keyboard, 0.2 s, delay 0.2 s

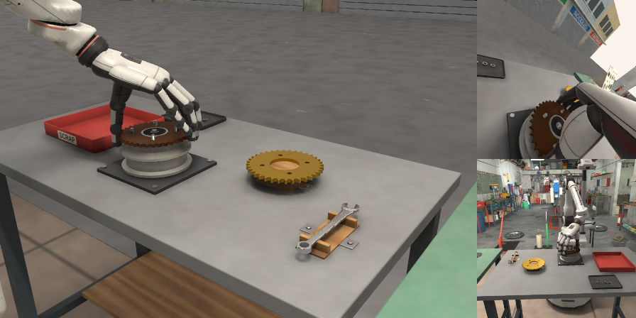R -177 333 925, 11 99 1, 99 -11 9, 136, tips 23 -16 174, 31 145 178, 6 145 178, -18 140 173, -39 135 152. Base. Camera 409, -1 39 92, 100 1 0

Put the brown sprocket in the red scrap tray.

> x12
